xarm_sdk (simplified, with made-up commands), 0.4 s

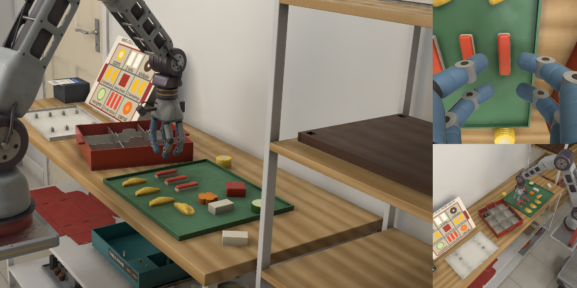R 806 101 84, 0 0 -100, 1 100 0, 28, tips 18 -24 146, 18 20 146, -18 20 146, -18 -20 146. Base. Camera -50 -1326 657, 55 77 -31, 82 -57 4
arm.set_servo_cartesian([805.8, 101.1, 84.2, -180.0, 0.0, 179.2])
arm.set_gripper_position(191)
arm.move_thumb(18.4, -24.2, 146.4)
arm.move_index(18.4, 20.2, 146.3)
arm.move_middle(-18.4, 20.1, 146.2)
arm.move_ring(-18.4, -20.2, 146.2)
base.move(0.0, 0.0, 0.0)

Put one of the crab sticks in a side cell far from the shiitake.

arm.set_servo_cartesian([805.7, 100.7, 84.6, -179.9, 0.0, 179.2])
arm.set_gripper_position(197)
arm.move_thumb(18.4, -22.6, 147.1)
arm.move_index(18.4, 22.8, 146.9)
arm.move_middle(-18.4, 22.7, 146.8)
arm.move_ring(-18.4, -22.8, 146.8)
base.move(0.0, 0.2, 0.0)
